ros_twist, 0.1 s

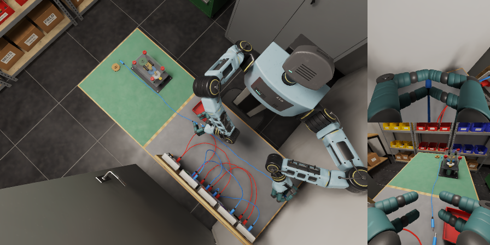R 421 -192 1041, 23 -86 -46, -97 -25 0, 32, tips 19 -24 109, 19 24 109, -19 24 109, -19 -24 109. L 419 393 1134, 27 84 -47, 95 -31 0, 0, tips 19 4 106, 19 -5 107, -19 -9 109, -19 9 109. Base. Camera 601 -111 2213, -11 -10 -99, -68 73 0

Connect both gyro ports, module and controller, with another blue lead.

right_twist: {linear: {x: -0.047, y: 0.147, z: -0.172}, angular: {x: 0.01, y: -0.01, z: -0.43}}
right_gripper: {position: 0.031}
right_thumb: {thumb_x: 0.000, thumb_y: 0.000, thumb_z: 0.000}
right_index: {index_x: 0.000, index_y: 0.000, index_z: 0.000}
right_middle: {middle_x: 0.000, middle_y: 0.000, middle_z: 0.000}
right_ring: {ring_x: 0.000, ring_y: 0.000, ring_z: 0.000}
left_twist: {linear: {x: 0.000, y: 0.000, z: 0.000}, angular: {x: 0.00, y: 0.00, z: 0.00}}
left_gripper: {position: 0.000}
left_thumb: {thumb_x: 0.000, thumb_y: 0.000, thumb_z: 0.000}
left_index: {index_x: 0.000, index_y: 0.000, index_z: 0.000}
left_middle: {middle_x: 0.000, middle_y: 0.000, middle_z: 0.000}
left_ring: {ring_x: 0.000, ring_y: 0.000, ring_z: 0.000}
cmd_vel: {linear: {x: 0.000, y: 0.000}, angular: {z: 0.00}}
